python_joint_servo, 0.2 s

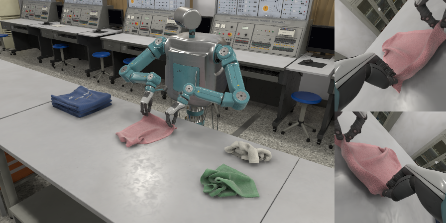R joints 55 35 -77 126 15 -90 76, 434 -90 849, 5 0 -100, 99 9 5, 1, tips 16 32 125, 21 48 125, 5 48 124. L joints 46 39 -61 122 22 -77 51, 460 113 848, 5 -1 -100, -95 31 -5, 0, tips 16 -35 125, 22 -50 126, 8 -50 125. Torso joints 287. Base. Camera 1632 934 1598, -73 -53 -42, -59 81 0
right.servo_j([0.966, 0.602, -1.336, 2.195, 0.269, -1.575, 1.320])
right.gripper.move(0.001)
right.move_thumb(0.016, 0.032, 0.125)
right.move_index(0.021, 0.048, 0.125)
right.move_middle(0.005, 0.048, 0.124)
left.servo_j([0.806, 0.682, -1.068, 2.137, 0.385, -1.336, 0.893])
left.gripper.move(0.000)
left.move_thumb(0.016, -0.035, 0.125)
left.move_index(0.022, -0.050, 0.126)
left.move_middle(0.008, -0.050, 0.125)
torso.move(0.287)
base.move(0.000, 0.000, 0.000)

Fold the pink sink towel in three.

right.servo_j([1.025, 0.609, -1.292, 2.207, 0.345, -1.582, 1.273])
right.gripper.move(0.000)
right.move_thumb(0.020, 0.070, 0.107)
right.move_index(0.018, 0.024, 0.112)
right.move_middle(0.005, 0.040, 0.119)
left.servo_j([0.851, 0.668, -1.038, 2.165, 0.415, -1.408, 0.901])
left.move_thumb(0.020, -0.072, 0.107)
left.move_index(0.018, -0.026, 0.113)
left.move_middle(0.005, -0.039, 0.119)
